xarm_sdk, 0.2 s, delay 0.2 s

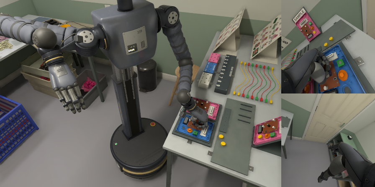R 329 -371 1266, 0 0 -100, 100 0 0, 96, tips 15 -12 123, 21 106 124, 4 106 125, -13 107 122, -28 104 102. L 455 173 826, 1 -1 -100, -79 -62 0, 0, tips 17 -40 106, 20 -50 107, 6 -44 67, -10 -42 59, -22 -41 53. Base. Camera 900 -399 1740, -65 33 -68, 51 86 -7
right.set_servo_cartesian([329.2, -370.9, 1265.7, 180.0, 0.0, 90.0])
right.set_gripper_position(850)
right.move_thumb(14.9, -12.0, 123.1)
right.move_index(21.1, 105.7, 124.2)
right.move_middle(4.0, 106.3, 125.3)
right.move_ring(-12.5, 106.7, 121.6)
right.move_little(-28.2, 104.4, 102.2)
left.set_servo_cartesian([455.0, 172.7, 825.8, -180.0, -0.6, -52.0])
left.set_gripper_position(0)
left.move_thumb(17.0, -39.8, 105.5)
left.move_index(20.0, -50.3, 106.8)
left.move_middle(6.3, -43.8, 66.7)
left.move_ring(-9.7, -42.1, 59.2)
left.move_little(-21.8, -40.7, 53.4)
base.move(0.0, 0.0, 0.0)

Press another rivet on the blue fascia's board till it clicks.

right.set_servo_cartesian([330.4, -370.0, 1265.6, 180.0, 0.0, 90.0])
left.set_servo_cartesian([454.0, 173.3, 818.9, -180.3, -0.4, -52.1])
left.set_gripper_position(2)
left.move_thumb(18.2, -43.7, 103.9)
left.move_index(20.2, -47.3, 106.3)
left.move_middle(6.6, -44.8, 65.1)
left.move_ring(-10.7, -42.1, 57.5)
left.move_little(-20.8, -40.7, 53.2)
